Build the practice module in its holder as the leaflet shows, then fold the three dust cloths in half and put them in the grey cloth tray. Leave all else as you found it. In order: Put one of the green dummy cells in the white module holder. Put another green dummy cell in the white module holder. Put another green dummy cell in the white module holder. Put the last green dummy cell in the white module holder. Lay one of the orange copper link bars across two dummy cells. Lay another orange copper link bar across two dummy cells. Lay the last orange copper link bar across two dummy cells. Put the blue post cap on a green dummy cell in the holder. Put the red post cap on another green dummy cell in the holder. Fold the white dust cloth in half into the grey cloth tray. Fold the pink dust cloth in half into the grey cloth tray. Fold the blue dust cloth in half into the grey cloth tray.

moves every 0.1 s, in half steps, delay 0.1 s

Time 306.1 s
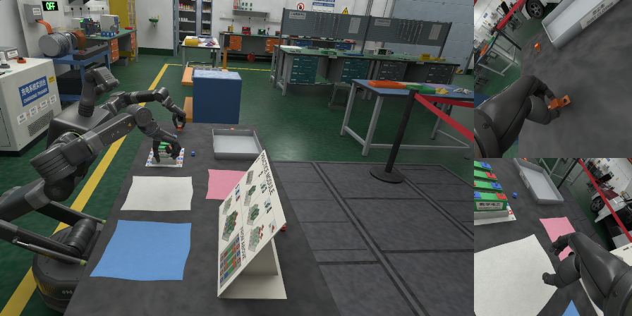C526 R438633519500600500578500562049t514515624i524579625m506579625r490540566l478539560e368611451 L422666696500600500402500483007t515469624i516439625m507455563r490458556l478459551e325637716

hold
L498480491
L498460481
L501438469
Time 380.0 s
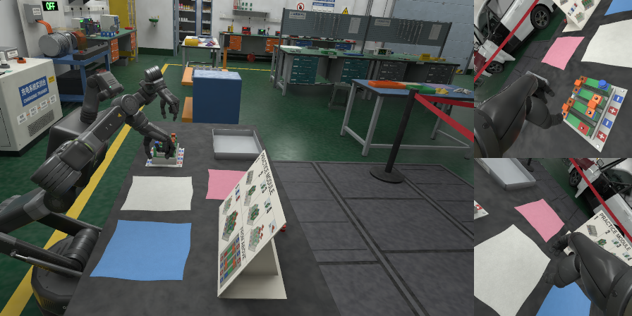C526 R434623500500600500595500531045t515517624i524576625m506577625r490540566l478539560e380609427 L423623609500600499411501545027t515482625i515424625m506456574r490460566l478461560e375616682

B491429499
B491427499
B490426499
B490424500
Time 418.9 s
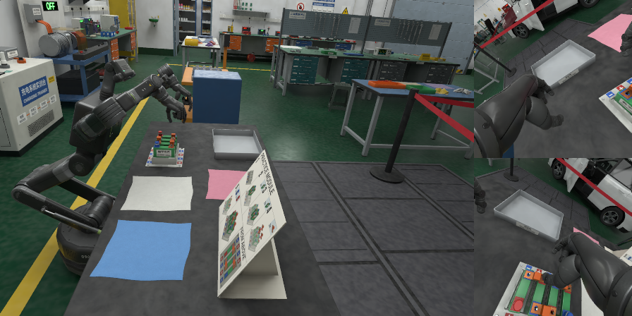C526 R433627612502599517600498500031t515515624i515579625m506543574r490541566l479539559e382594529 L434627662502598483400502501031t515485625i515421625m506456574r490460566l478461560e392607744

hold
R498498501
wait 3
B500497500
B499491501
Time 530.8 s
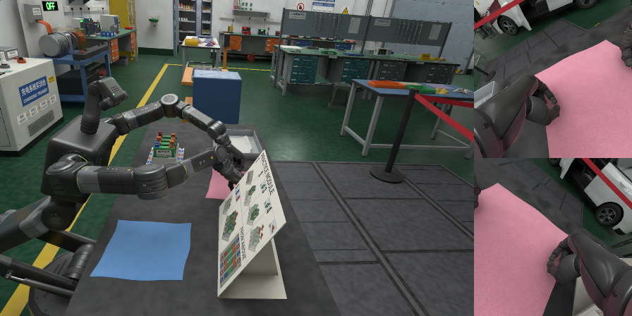C526 R513671518499600507600501504000t516541620i517555621m506543570r490540562l479539556e440620450 L510671567499597475400498496000t517463621i517447620m507457570r490460562l479460556e422612624

Rt500503500i501494499m500500497r500500497l500500498 Lt500492498i500504499m500500497r500500497l500500498
Rt500504500i501494499m500500497l500500498 Lt500491498i501505499m500500497r500499497l500500498
Rt500506499i501493498m500500497r500501497l500501498 Li501505499m500500497l500499498
R497498500t500507498i501491497m500500497l500501498 Lt500493498i501507498m500500497r500499498l500499498
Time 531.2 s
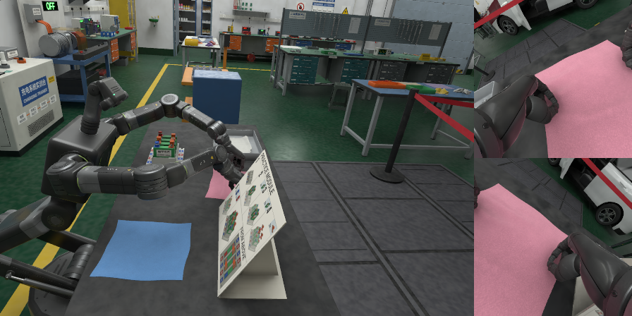C526 R513671518499600507600500504000t516543621i517553622m506543566r490540559l479539554e440619450 L510671567499597475400498496000t516458620i517448621m507457566r490459558l479460553e422612624

Rt500504499i500494499 Lt499514504i498486504m499500508r500501508l500501507
Rt500501500i500497500m500501498r499501499l500501499 Lt499515504i498485504
Rt500499501i500499500l500501499 Lt499514503i498487503
Rt500499501i500500501r500502499 Lt499510501i498492501
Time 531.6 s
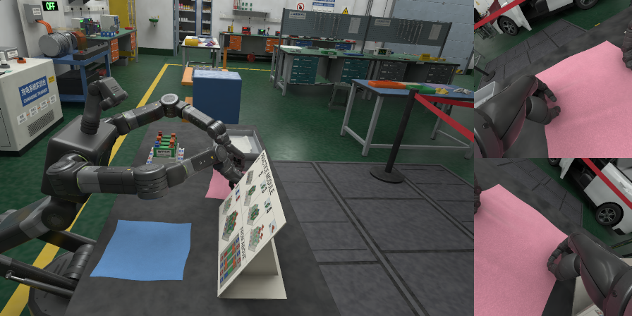C526 R513671518499600507600500504000t516542622i517553623m507544563r490541557l478541552e440619450 L510671567499597475400498496005t516467624i516439624m506457573r490460565l478461559e422611624

Rt500498501i500501501m500500502r500501501l500500501 Lt499508501i498492501
Rt500497501i500502501m500500503r500500502l501500502 L500502500t499507501i498492501
Rm500500504r500499503l501499503 Li499491502
Ri499503501m500500504r500499504l501499503 Lt499505501
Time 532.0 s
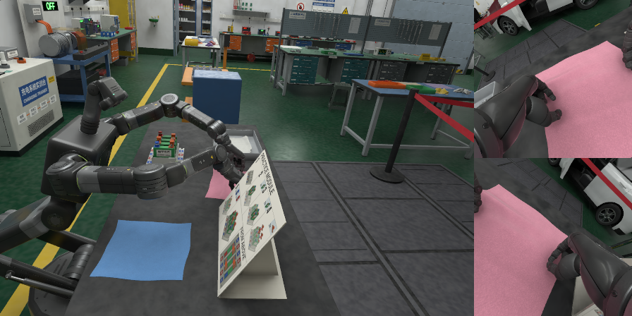C526 R513671518499600507600500504000t516540623i517553624m507544565r490542558l479541553e440619450 L510671567499597475400498496013t515473624i515435625m506457574r490460566l478461560e422611624

Rt499497501m500499504l500499503 Li499492501
Ri499503501m500499503r500499503
Rm500500503l500500502 Li499492501
Rr500500502 Lt500503500
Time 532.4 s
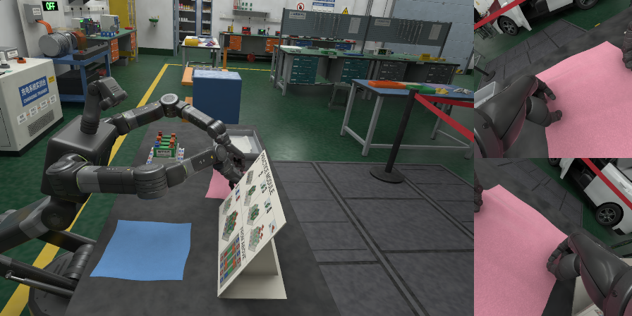C526 R513671518499600507600500504000t516540623i517553624m507543570r490541562l478540556e440619450 L510670567499597475400498496016t515475625i515432625m506457574r490460566l478461560e422611624

Rt499497501i499504501m500500502 Li499495501
Rl501499501 L497502500t500502500i499496501
R499498498r500500501 L497500500
R499496498t500496501 L499496498t500498500
R499490498m500500501 L500490500t500497500i499497500
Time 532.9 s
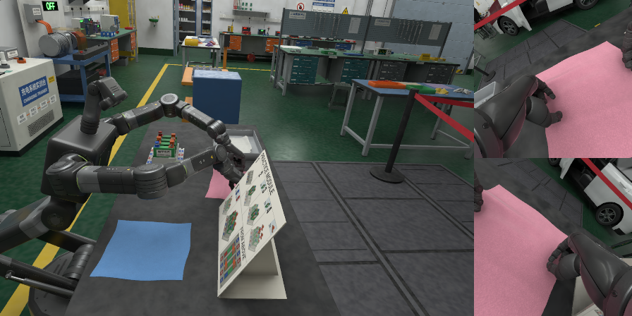C526 R513671518499600507600501504000t515540623i516554624m507543572r490541564l479539558e440619450 L510670567500597475400499496019t515477625i515431626m506457574r490460566l478461560e422611624

R497486500i500503501r500500501 L500486500t500498500i499496500
R496482498500502500500t499494501i499506501l500500501 L500482500500502500500i500500499
R494484499500504500500m500500501r500500501 L503484500500504500500t500504500i500499500
R494488499500508500500t500489500i499511500r500500501l500500501 L508488501500508500500
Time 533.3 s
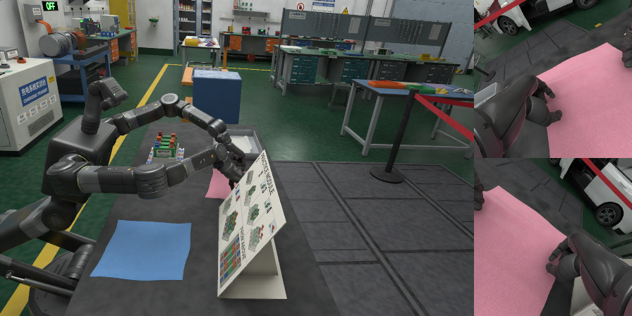C526 R513669518499600507600501504000t515536624i516558625m507543573r490541565l479539558e440619450 L511669567499597475400498496018t515475625i514428626m506457574r490460566l478461560e422611624

R496492501500508500500t500496500i499504500 L510494500500510500500t500505500i500498500
R494492499500510500500t501493500i500507500 L511494501500510497500t500505500i500497500
R494492499500510500500t500498500i500502500 L510492500500510497500t500503500i500498500
R492492499500510500500t500493500i500507500 L510492500502508499500t500505500i500495500
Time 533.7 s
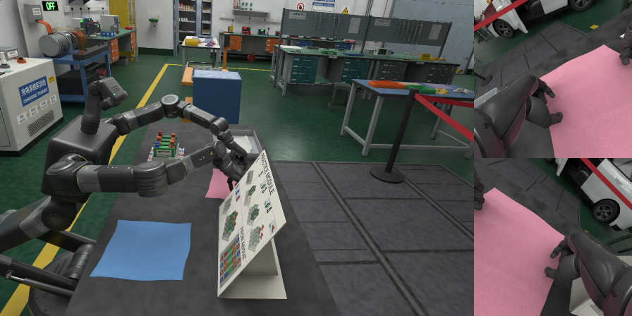C526 R512667518499600507600501498012t515528624i515566626m507543574r490541566l479539559e440617451 L513667567498597475400498502024t515480625i515426626m506457574r490460566l478461560e423612624

Rt500497500i500503500 L507494500500508500500t500502500i500498500
R496496501500504500500t500492500i500507500 L506494501t500504500i500496500
R497496500500504500500t500490500i500509500 L503496500500504500500
R497496500
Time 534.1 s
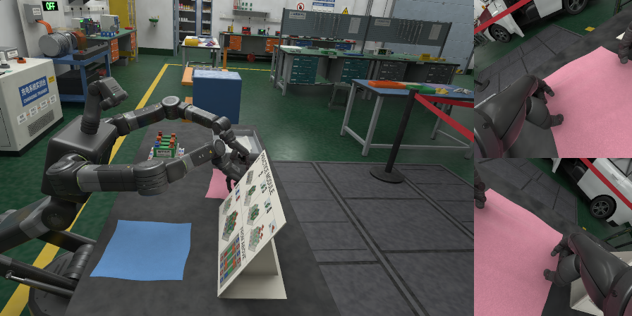C526 R511666518499600507600501494021t515522624i515572626m507543574r490541566l479539559e440617451 L514666567497597476400499507030t515484625i515422626m506457574r490460566l478461560e424614623

Rt500495500
hold
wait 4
R497502500 L498502501
R497506500 L498506501
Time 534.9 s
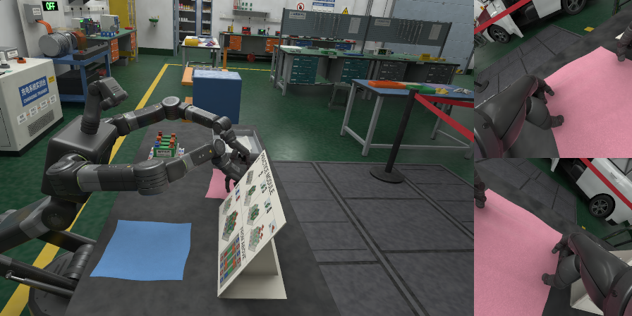C526 R511666518500600507600501492033t515513624i515580626m507543574r490541566l479539559e440616451 L515666567497597476400499508033t515486625i515420626m506457574r490460566l478461560e424614622

R497510500 L497510500
R499510498 L497510500
R499510498 L497510500
R496510498 L497510500
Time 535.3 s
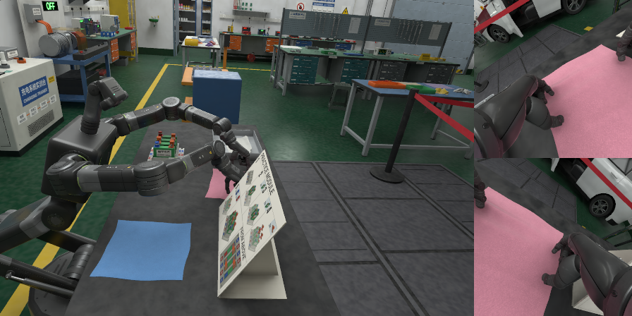C526 R511668518500600507600501492033t515513624i515580626m507543574r490541566l479539559e440617451 L515668567497597476400499508033t515486625i515420626m506457574r490460566l478461560e424615623

hold
hold
L499498498500498500500
hold
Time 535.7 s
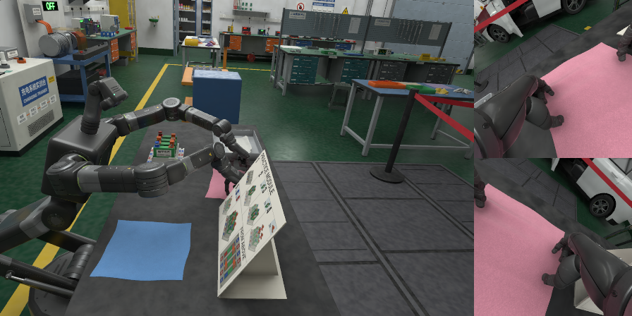C526 R511670518500600507600501492033t515513624i515580626m507543574r490541566l479539559e440618451 L515670567497597476400499508033t515486625i515420626m506457574r490460566l478461560e424616623

hold
hold
R500500500 L497498500
R500504500 L497502500
R498506501 L496506498
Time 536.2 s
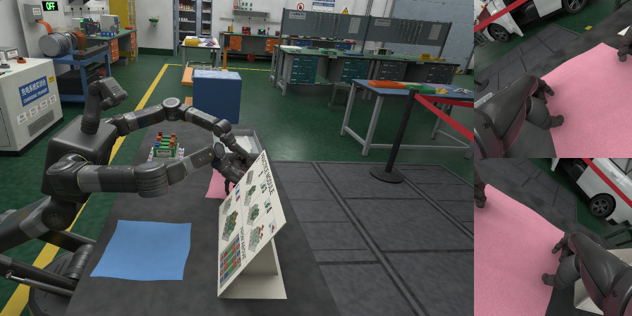C526 R511670518500600507600501492033t515513624i515580626m507543574r490541566l479539559e440618451 L515670567497597476400499507033t515486625i515420626m506457574r490460566l478461560e424616623

R497508500 L498508497
R497510500 L498508497
L498510497
Lt501501500i501499499
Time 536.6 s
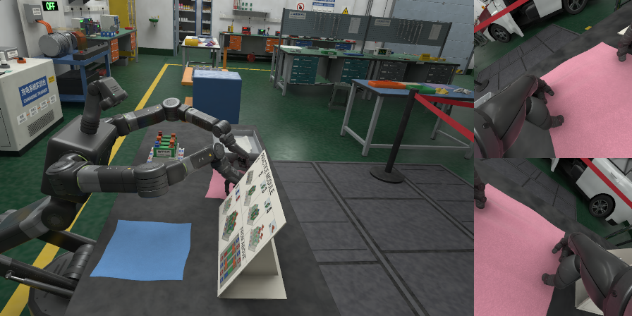C526 R511670518500600507600500492034t515513624i515580625m507543574r490541566l479539559e440619451 L515670567498597476400499507033t514486625i515420626m506457574r490460566l478461560e424616623

R497510500
L498512497
L498510497t501501500
Rt500505500i500496500 Lt501496500i500504500
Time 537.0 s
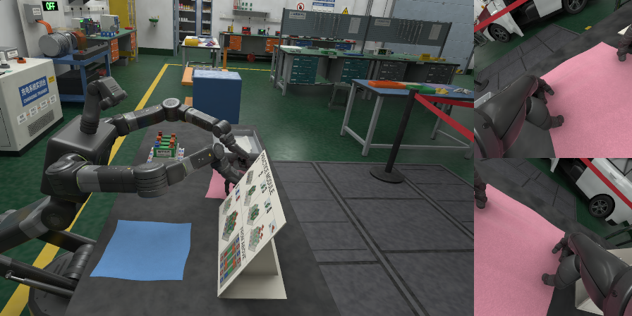C526 R511670518501600507600500492034t515513624i515580625m507543574r490541566l479539559e440619451 L515671567497597476400499507034t514486624i516419625m506457574r490460566l478461560e425616622

Rt501512499i501489499m500500498r500500498l500500499 Lt501486498i500514499m500500498r500500498l501500498
Rt501520497i502482497m500500497r500500497l501500497 Lt502476496i502523496m501500497r500500497
Rt501522496i502479496m500500497 L498508497t503472494i503526494r500500497l501500497
Rt502528493i503472493m500500497r500500497l501501497 Lt502472493i502522494m500500497r500500497
